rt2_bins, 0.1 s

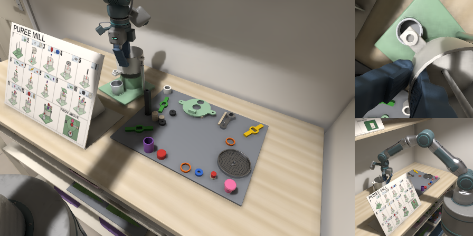R 637 227 137, 1 -1 -100, 92 40 0, 3. Base. Camera 113 -322 546, 64 36 -68, 54 -84 6

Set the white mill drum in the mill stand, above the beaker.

0 128 128 126 128 128 128 255 128 128 128
